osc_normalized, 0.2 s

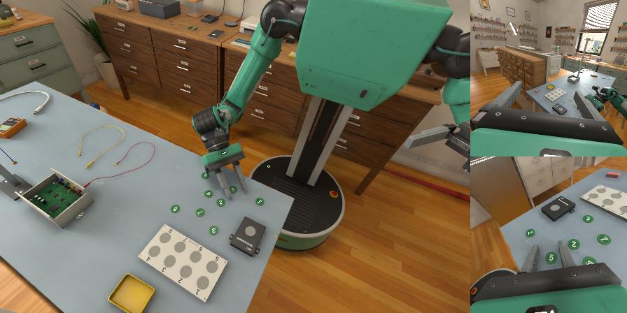R 538 -144 15, 42 69 -59, 86 -52 0, 39. L 525 188 304, 71 -70 -7, -71 -70 -9, 110. Camera 871 4 537, -62 -30 -73, -48 88 5

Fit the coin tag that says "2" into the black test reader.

[0.072, -0.039, 0.050, 0.000, 0.000, 0.000, 0.30, 0.000, 0.000, 0.000, 0.000, 0.000, 0.000, -1.00]
